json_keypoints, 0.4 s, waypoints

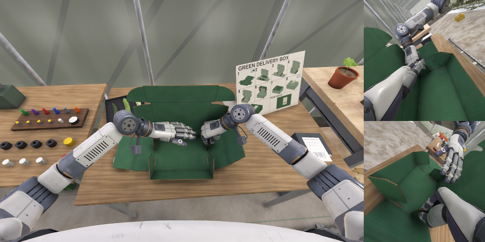R 480 -120 860, 1 0 -100, 0 100 0, 0, tips 16 38 124, 17 50 125, 6 45 63, -10 43 56, -22 42 51. L 439 42 912, -2 -20 -98, -25 95 -18, 30, tips 58 -103 74, 27 -144 96, 4 -153 103, -17 -144 98, -40 -122 86. Base. Head 0 53. Camera 124 0 1491, 61 0 -79, 0 -100 0
{"right": {"points": [479.2, -119.9, 979.7, 480.3, -129.7, 859.6, 480.3, -109.7, 859.7], "thumb": [15.7, 38.4, 123.7], "index": [16.9, 49.6, 125.1], "middle": [6.4, 45.0, 63.0], "ring": [-9.9, 42.7, 55.8], "little": [-21.9, 42.1, 50.5]}, "left": {"points": [441.2, 65.6, 1029.6, 432.6, 66.1, 907.3, 445.0, 18.1, 916.6], "thumb": [58.1, -102.7, 74.3], "index": [26.9, -143.7, 96.5], "middle": [4.3, -152.6, 102.9], "ring": [-17.4, -144.1, 97.9], "little": [-39.8, -122.4, 85.9]}, "base": [0.0, 0.0, 0.000], "head": [-0.001, 0.918]}

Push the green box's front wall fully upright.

{"right": {"points": [479.7, -120.5, 975.7, 480.2, -129.7, 855.6, 480.4, -109.6, 855.7], "thumb": [20.0, 69.3, 108.7], "index": [23.7, 18.9, 106.6], "middle": [6.4, 45.1, 62.9], "ring": [-10.1, 43.0, 55.8], "little": [-21.6, 42.1, 50.4]}, "left": {"points": [403.6, 148.1, 1000.0, 381.3, 124.8, 881.8, 376.4, 79.5, 902.2], "thumb": [55.4, -104.1, 74.2], "index": [27.0, -143.5, 96.5], "middle": [4.0, -153.8, 101.5], "ring": [-17.2, -144.8, 97.0], "little": [-39.9, -123.0, 85.3]}, "base": [-0.1, 0.5, 0.000]}
